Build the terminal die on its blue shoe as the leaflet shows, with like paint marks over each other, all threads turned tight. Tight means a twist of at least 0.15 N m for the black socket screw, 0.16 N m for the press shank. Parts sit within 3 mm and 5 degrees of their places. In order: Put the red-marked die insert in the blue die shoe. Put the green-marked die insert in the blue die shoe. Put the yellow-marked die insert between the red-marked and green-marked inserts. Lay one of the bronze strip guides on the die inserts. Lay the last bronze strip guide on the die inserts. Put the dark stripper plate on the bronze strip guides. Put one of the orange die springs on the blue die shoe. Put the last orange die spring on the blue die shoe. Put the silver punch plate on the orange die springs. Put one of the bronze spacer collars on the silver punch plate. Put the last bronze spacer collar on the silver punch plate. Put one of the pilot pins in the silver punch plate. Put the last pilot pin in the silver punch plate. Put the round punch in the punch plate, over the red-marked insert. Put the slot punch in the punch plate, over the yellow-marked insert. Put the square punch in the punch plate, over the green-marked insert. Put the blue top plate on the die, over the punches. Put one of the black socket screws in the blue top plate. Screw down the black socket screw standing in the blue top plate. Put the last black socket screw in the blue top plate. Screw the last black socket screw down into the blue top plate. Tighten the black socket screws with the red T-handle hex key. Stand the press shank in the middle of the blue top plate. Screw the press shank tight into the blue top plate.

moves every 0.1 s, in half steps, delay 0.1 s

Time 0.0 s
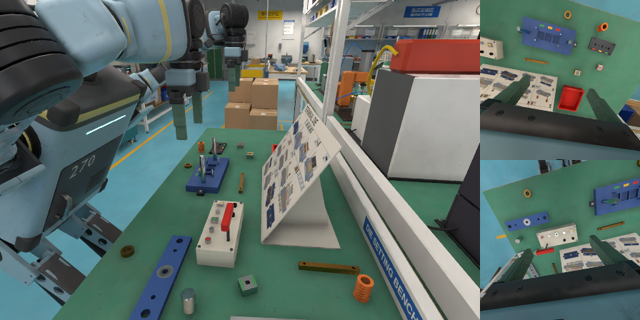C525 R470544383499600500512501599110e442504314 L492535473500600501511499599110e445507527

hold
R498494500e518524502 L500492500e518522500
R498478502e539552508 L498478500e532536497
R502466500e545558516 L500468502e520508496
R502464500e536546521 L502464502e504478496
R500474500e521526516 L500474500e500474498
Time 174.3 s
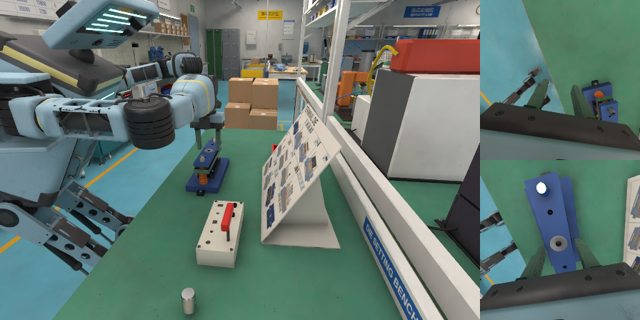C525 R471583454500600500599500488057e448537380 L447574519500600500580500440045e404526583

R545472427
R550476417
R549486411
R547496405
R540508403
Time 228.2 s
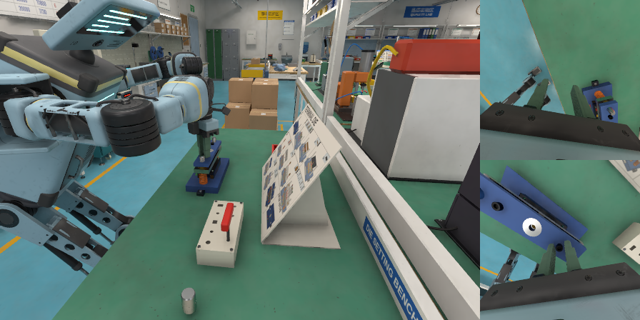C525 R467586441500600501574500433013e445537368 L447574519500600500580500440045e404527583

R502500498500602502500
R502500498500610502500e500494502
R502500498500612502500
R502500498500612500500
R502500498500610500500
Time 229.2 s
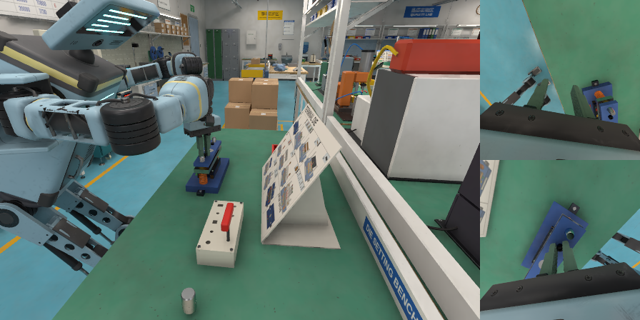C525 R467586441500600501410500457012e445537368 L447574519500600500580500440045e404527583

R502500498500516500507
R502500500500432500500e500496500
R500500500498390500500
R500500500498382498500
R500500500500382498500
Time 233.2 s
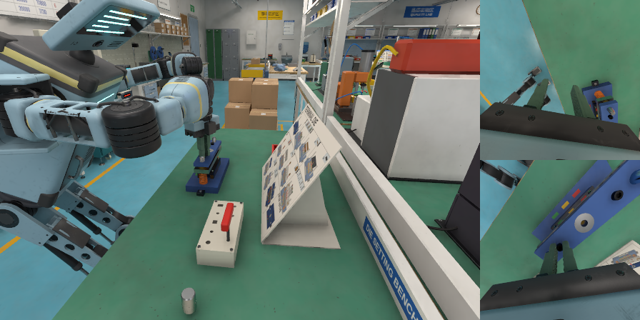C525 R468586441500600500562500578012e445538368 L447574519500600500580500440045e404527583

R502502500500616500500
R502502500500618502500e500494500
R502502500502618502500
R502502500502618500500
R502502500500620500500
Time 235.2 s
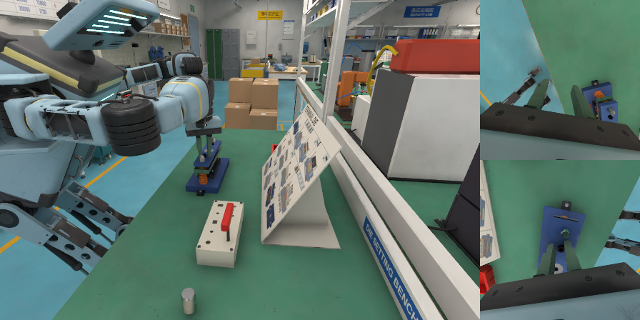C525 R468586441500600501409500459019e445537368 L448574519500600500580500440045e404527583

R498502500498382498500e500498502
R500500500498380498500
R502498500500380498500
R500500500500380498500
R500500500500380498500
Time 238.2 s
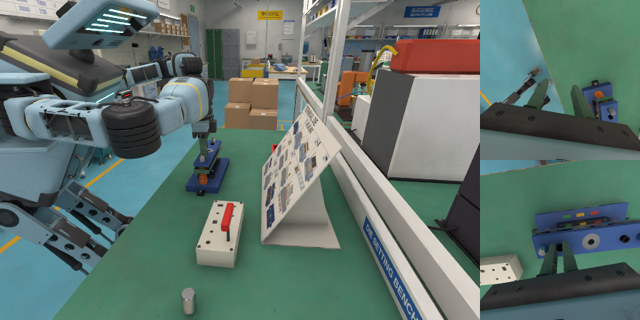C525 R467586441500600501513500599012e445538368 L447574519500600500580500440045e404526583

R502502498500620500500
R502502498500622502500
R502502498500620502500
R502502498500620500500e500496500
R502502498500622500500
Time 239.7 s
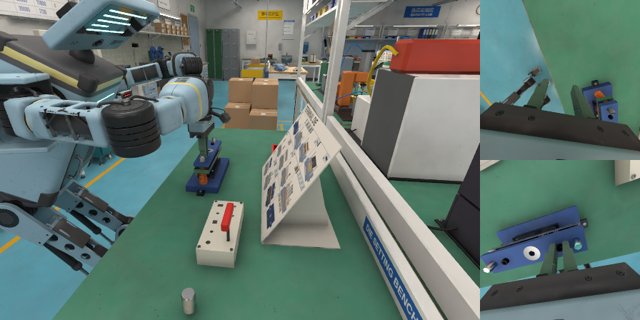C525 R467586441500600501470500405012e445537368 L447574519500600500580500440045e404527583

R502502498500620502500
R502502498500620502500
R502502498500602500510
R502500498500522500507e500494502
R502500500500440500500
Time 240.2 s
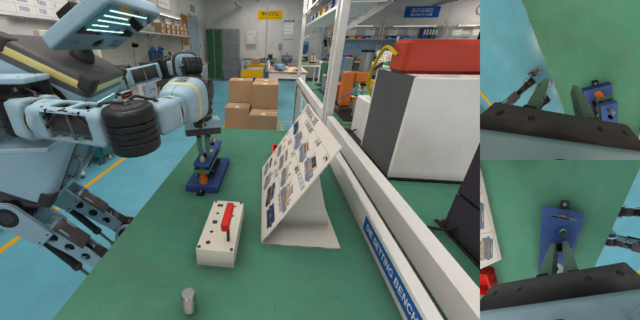C525 R468586441500600501402500481016e445537368 L447574519500600500580500440045e404527583

R502500500500438500500
hold
R500500500500496498500
hold
R500498500500500500500
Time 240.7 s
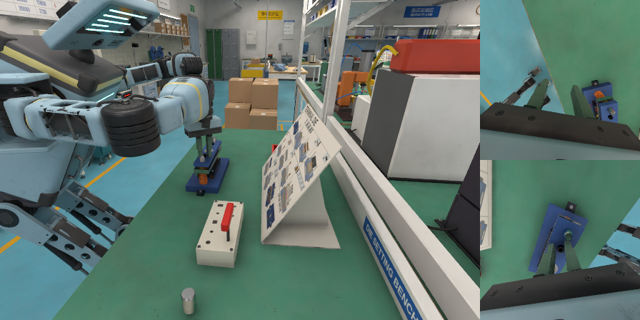C525 R468587441500600501412500452019e445537368 L447574519500600500580500440045e404526583

hold
R500500500
hold
hold
R500500500500452500500
R500500500500402498500
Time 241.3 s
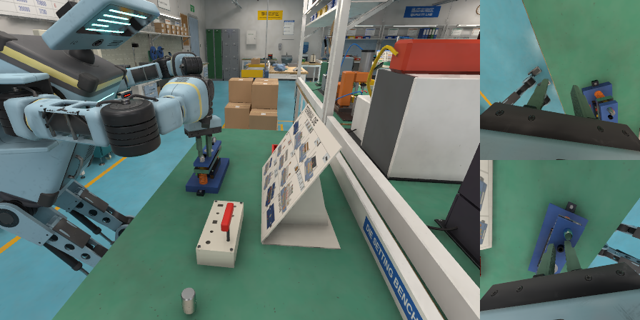C525 R468586441500600501420500440019e445537368 L447574519500600500580500440045e404526583

R500500500498384498500
R500500500498382498500e500496500
R500500502500382498500
R500500500500382498500
R500500500500380498500
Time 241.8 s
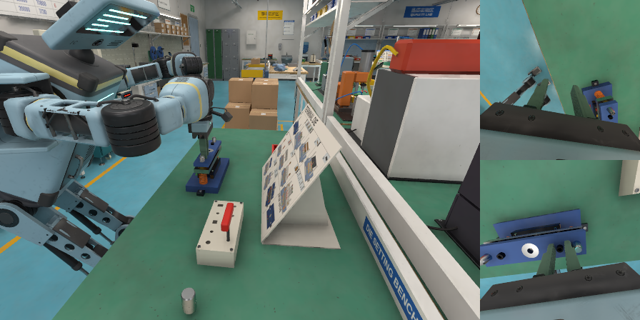C525 R468586441500600500517500401019e445537368 L447574519500600500580500440045e404526583

R500500500500382498500
R500500500500382498500e500496500
R500500500498382500500
R500500500498380498500
R500500500500380498500
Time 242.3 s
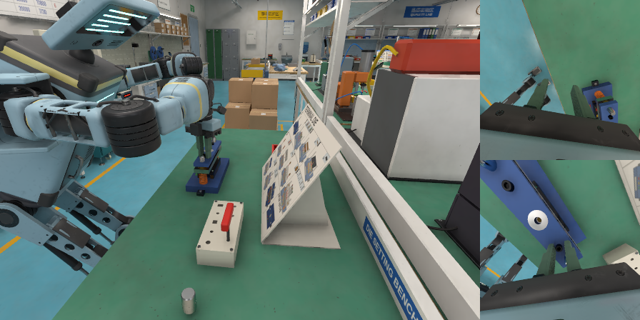C525 R468586441500600500592500461019e445537368 L447574519500600500580500440045e404526583

R500500500500382498500
R500500500500382500500
R500500500500382500500e500496500
R500500500500380498500
R500500500500382498500
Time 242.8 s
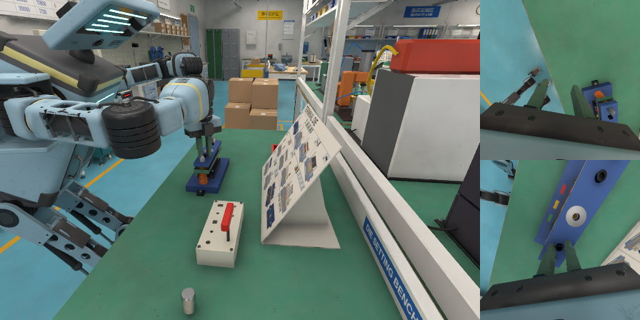C525 R468586441500600501568499573019e445538368 L447574519500600500580500440045e404526583

R500500500498382498500
R500500500498380498500
R500500500500382498500e500496500
R500502500500382500500
R500500500500382498500
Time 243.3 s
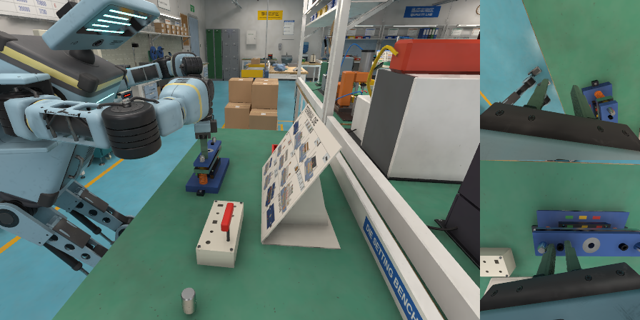C525 R468586441500600501476499597019e445538368 L447574519500600500580500440045e404527583

R500500500500382498500
R500500500498398498488
R500500500498480500500
R500500500500568502500e500494500
R502500498500612500500
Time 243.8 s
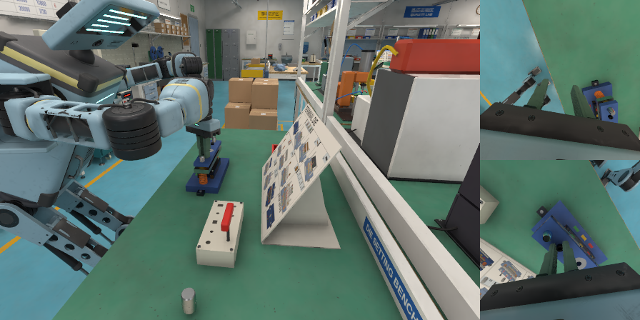C525 R467586441500600500431499572013e445539368 L447574519500600500580500440045e404526583

R502500498500622500500
R502500498500622502500
R502500498502620502500e500496500
R502500498502620500500
R502500498500622500500
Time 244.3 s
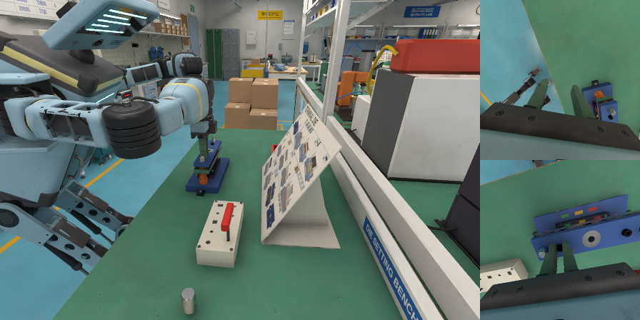C525 R467586441500600500523500597012e445538368 L447574519500600500580500440045e404527583

R502500498500622502500
R502500498502620502500
R502500498500620502500e500494500
R502500498500622500500
R502500500500620500500
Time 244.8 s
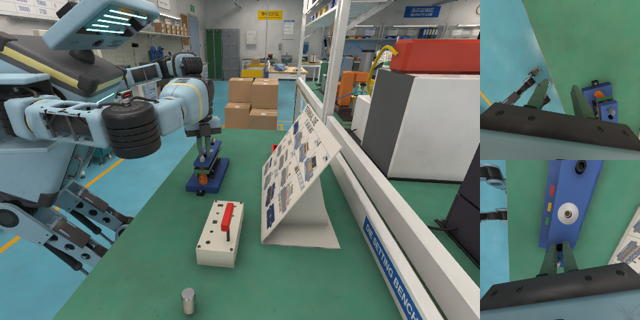C525 R467587441499600500598500522012e445538368 L447574519500600500580500440045e404527583

R502500500500620502500
R502500500500620502500
R502500500500620500500e500494500
R502500498500618500500
R502500498500620502500
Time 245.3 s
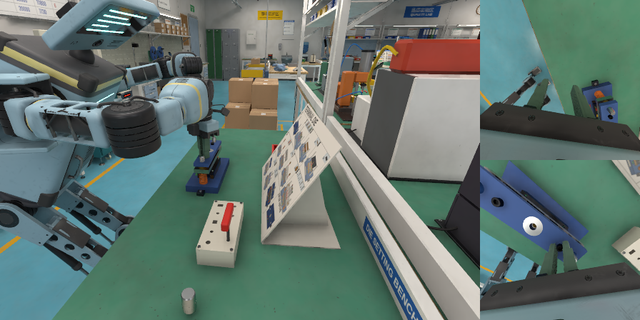C525 R467587441500600500563500423012e445538368 L447574519500600500580500440045e404527583

R504500498500620502500
R504500500500618500500e500494500
R504500498500620500500
R504500498500620500500
R504500498500622500500
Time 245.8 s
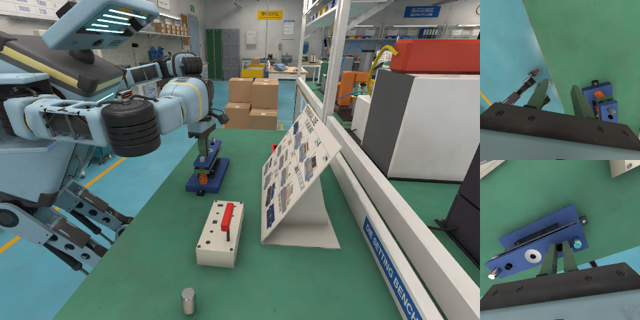C525 R467587441500600500449500414012e445538368 L447574519500600500580500440045e404526583

R504500498500618500500
R504500498500620502500e500494500
R502500498500604502510
R502500498500520500507
R502500498500432498500
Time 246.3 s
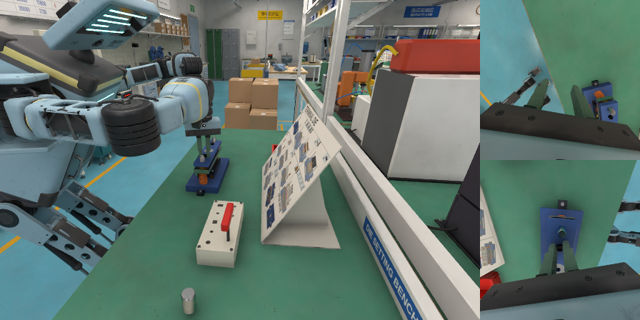C525 R468587441500600500403500477022e445537368 L447574519500600500580500440045e404527583

R500500500500390498500
R500500500500384498500
R500500500500382498500e500496500
R500500500500380498500
R500500500498380498500
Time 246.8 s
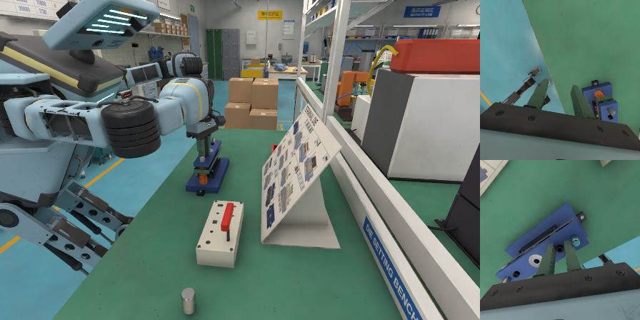C525 R468587441500600501462501407019e445538368 L447574519500600500580500440045e404527583

R500500500498382498500
R500500500500380498500
R500500500500382498500e500496500
R500500500500382498500
R500500500500382498500
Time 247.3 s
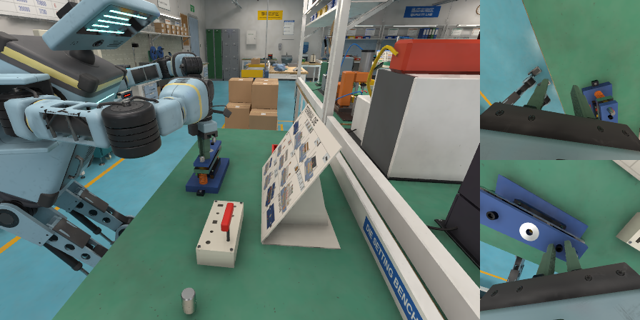C525 R468587441500600500566500425019e445538368 L447574519500600500580500440045e404527583

R500500500500382500500
R500500500500382500500
R500500500500380498500e500496502
R500500500500382498500
R500500500500382498500
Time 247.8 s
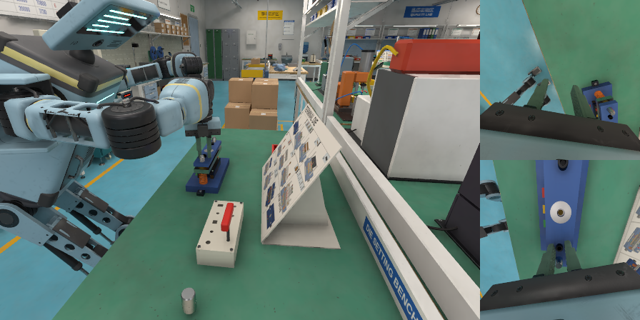C525 R468587441500600501597500526019e445538368 L447574519500600500580500440045e404527583

R500502500498382498500
R500500500498380498500
R500500500500380498500e500496500
R500500500500382500500
R500500500500390500500
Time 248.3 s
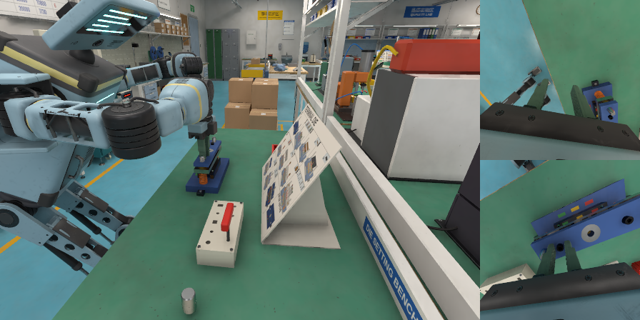C525 R468587441500600500509500600019e445538368 L447574519500600500580500440045e404527583

R500500500500430500500
hold
hold
R500500500500500500500
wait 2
R500500500500452498500
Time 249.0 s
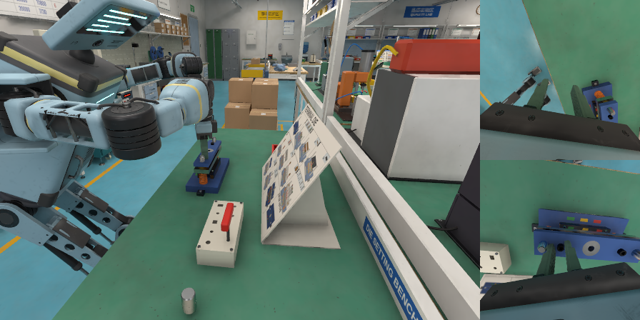C525 R468587441500600501478499598019e445539368 L447574519500600500580500440045e404527583

R500500500500402498500
R500500500498384498500e500496500
R500500500498398498487
R500500500500480500500
R502500498500568500500
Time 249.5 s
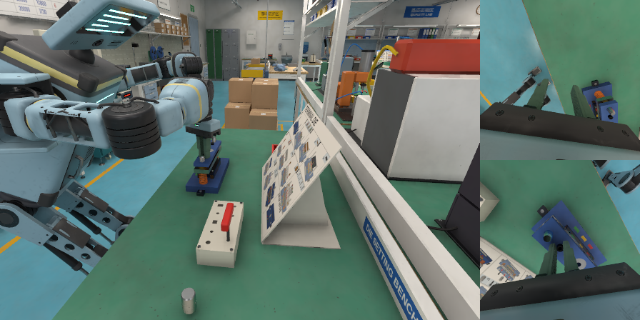C525 R467587441500600500419500559012e445539368 L447574519500600500580500440045e404526583

R502500498500610502500
R502500498500620502500e500496500
R502500498500622502500
R502500498500620500500
R502500498500622500500
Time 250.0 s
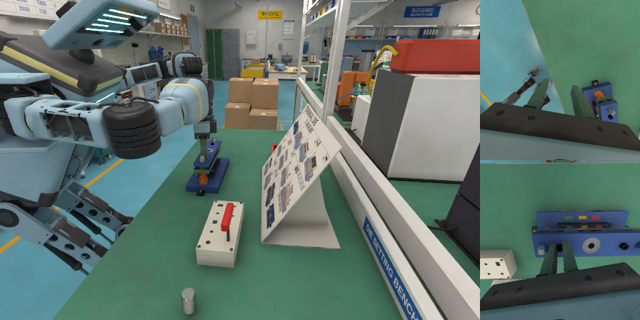C525 R467587441500600500512500599012e445539368 L447574519500600500580500440045e404526583

R502500498500622502500e500496498
R502500498502622502500
R502500498500622500500
R502500498500620500500
R502500498500622502500e500494500
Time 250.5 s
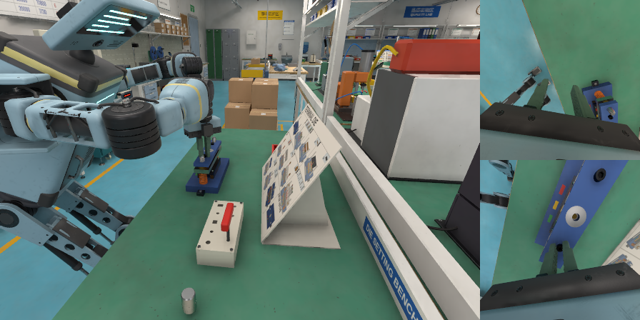C525 R467587441500600500590500544012e445538368 L447574519500600500580500440045e404527583

R502500498500622502500
R502500498500622500500
R502500498500620500500
R502500498500622502500
R502500498500620502500
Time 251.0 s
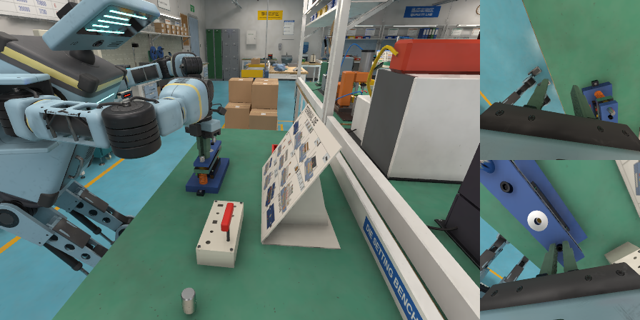C525 R467587441500600500579500438012e445538368 L447574519500600500580500440045e404527583

R502500498500620502500e500494502
R502500498500622500500
R502500498500620500500
R502500498500622502500
R502500498502620502500e500494500
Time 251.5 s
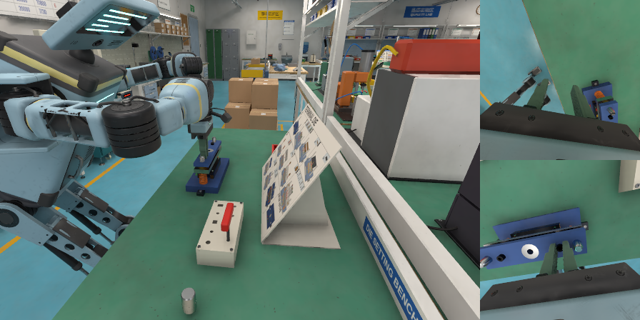C525 R467587441500600500469500405012e445538368 L447574519500600500580500440045e404527583

R502500498500620500500
R502500498500620500500
R502500498500620502500
R502500498500606502510
R502500498500522500507
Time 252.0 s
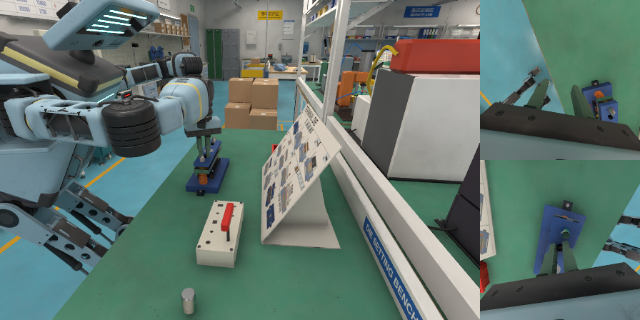C525 R467587441500600500402500481012e445538368 L447574519500600500580500440045e404527583

R502500498500432498500e500496500
R500500500500392498500
R500500500500384498500
R500500500500382498500
R500500500500380498500
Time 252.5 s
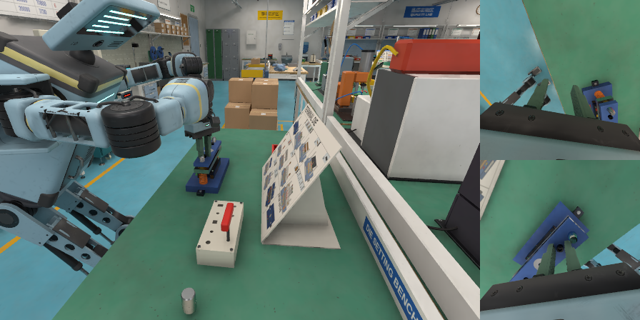C525 R468587441500600501453501412019e445538368 L447574519500600500580500440045e404527583

R500500500498382498500e500496502
R500500500498382498500
R502500500500382498500
R500500500500380500500
R500500500500382500500e500496500
